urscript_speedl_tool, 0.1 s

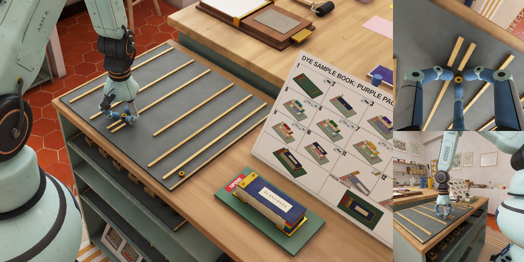R -180 869 946, 0 100 0, -65 0 76, 23, tips 0 -19 132, 17 10 133, -17 10 132. Base. Camera 880, 2 70 72, 100 -3 0

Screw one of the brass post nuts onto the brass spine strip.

speedl(in_tool([0.000, 0.000, 0.000, 0.00, 0.00, 0.00]), a=5)
rq_move(230)
set_thumb([0.000, 0.000, 0.000])
set_index([0.000, 0.000, 0.000])
set_middle([0.000, 0.000, 0.000])
set_base([0.000, 0.000, 0.00])
